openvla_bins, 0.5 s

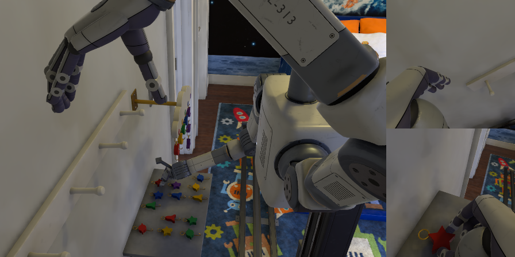R -146 249 1651, -49 71 50, 9 -53 84, 11, tips 15 26 124, 16 61 126, 6 44 69, -10 40 61, -21 39 55. L -101 -42 441, 0 84 54, 100 0 -1, 96, tips 15 12 123, 21 -106 124, 4 -106 125, -13 -107 122, -28 -104 102. Base. Camera 1120, 0 -85 -53

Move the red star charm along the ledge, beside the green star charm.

183 150 78 128 130 131 0 128 128 128 128 128 128 128 128 125 127 129 126 127 129 126 128 128 128 128 128 128 255 128 128 128 128 128 128 128 128 128 128 128 128 128 128 128 128 128 128
